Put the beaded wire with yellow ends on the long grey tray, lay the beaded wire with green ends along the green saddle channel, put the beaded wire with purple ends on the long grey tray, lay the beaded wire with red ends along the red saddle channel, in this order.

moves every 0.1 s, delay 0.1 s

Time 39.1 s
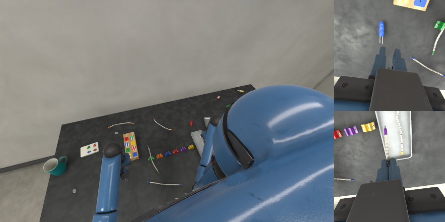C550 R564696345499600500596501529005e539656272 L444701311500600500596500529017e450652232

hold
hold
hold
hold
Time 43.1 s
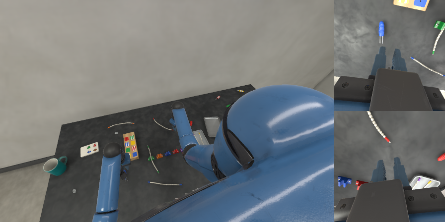C550 R516716388501600500565500576020e532648309 L444701311500600500596500529017e450652232

R457502522500486501500
R470508515501488501500
R484512507501491500500
R495509502500495500500
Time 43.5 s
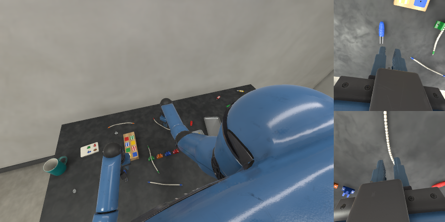C551 R499719395501600500548500588020e523639322 L444701311500600500596500529017e451652231

R500502501
hold
hold
R499508500 L500500500
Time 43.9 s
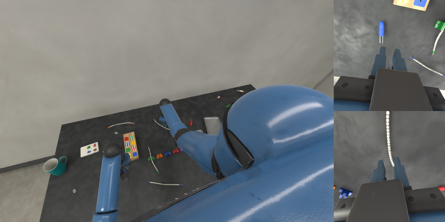C550 R499720396500600500547500589020e522638323 L444701311500600500596500529017e450652232

R498515501500501500500
R498518502500502500500
R499518503
R500517501501501501500
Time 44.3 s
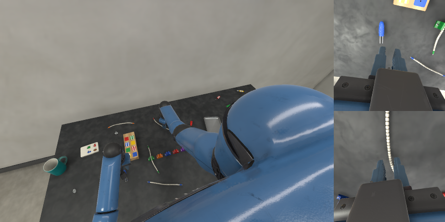C550 R498727397500600500548500588020e521635327 L444701311500600500596500529017e450652232

R500513500502500501480
R500507499
hold
hold
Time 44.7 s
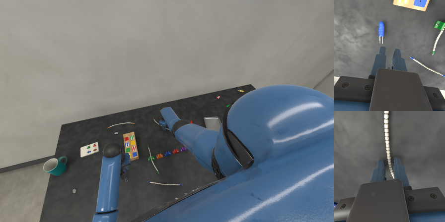C550 R498731397499600501548499588017e520632330 L444701311500600500596500529017e450652231

hold
hold
hold
hold
